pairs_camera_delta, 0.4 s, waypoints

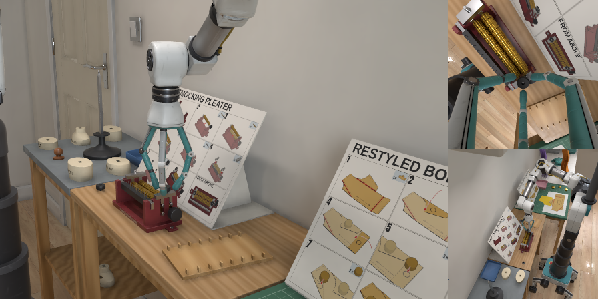R -137 86 1142, -4 96 28, 86 17 -48, 35, tips 0 -24 199, 20 12 199, -21 12 199. Camera 500, 3 -96 -28

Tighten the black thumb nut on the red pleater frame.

position x=+0 y=+0 z=+0 rotation rx=+1.9 ry=-54.8 rz=-15.8 grip=+1 thumb thumb_x=+0 thumb_y=+1 thumb_z=+0 index index_x=+0 index_y=+0 index_z=+0 middle middle_x=+1 middle_y=+0 middle_z=+0
